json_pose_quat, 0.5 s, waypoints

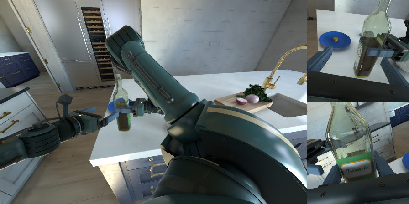R 451 -318 180, 84 54 -2, 54 -83 -14, 62. L 455 -236 196, 29 -91 -31, -95 -31 0, 110. Camera 81 -73 473, 48 -69 -54, -82 -57 0
{"right": {"position": [0.451, -0.318, 0.180], "rotation": [0.247, -0.696, -0.153, -0.657], "gripper": 0.062}, "left": {"position": [0.455, -0.236, 0.196], "rotation": [0.347, 0.655, -0.475, 0.474], "gripper": 0.110}}

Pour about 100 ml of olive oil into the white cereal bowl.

{"right": {"position": [0.336, -0.358, 0.171], "rotation": [0.302, -0.708, -0.074, -0.633], "gripper": 0.052}, "left": {"position": [0.403, -0.251, 0.277], "rotation": [0.451, 0.513, -0.633, 0.363]}}
